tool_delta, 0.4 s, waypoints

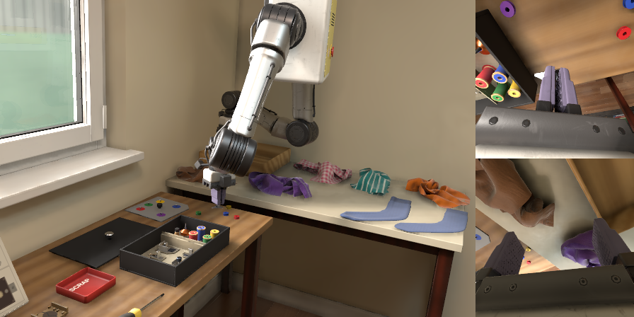R -3 440 1904, -1 100 0, 79 1 61, 94. L -33 532 1448, 0 100 0, 83 0 56, 5. Base. Camera 638, 2 26 97, 100 -6 0

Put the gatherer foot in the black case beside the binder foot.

R500500500 L472433496500500449495 B500500500
